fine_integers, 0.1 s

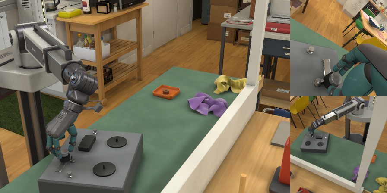R 503 -484 123, -1 1 -100, -41 -91 -1, 31, tips 15 24 121, 24 70 123, 6 70 123, -9 32 78, -18 31 69. Base. Camera 1107 -1296 777, -33 84 -43, 93 36 -1
50312,-48367,12334,-30635,6482,166,3091,1474,2433,12149,2363,7028,12339,649,7019,12299,-866,3158,7762,-1770,3122,6890,0,0,0

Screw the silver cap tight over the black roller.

50328,-48373,12344,-31354,-1398,7,3078,1456,2412,12150,2361,7022,12339,648,6943,12299,-874,3166,7782,-1805,3214,7037,17,-3,2
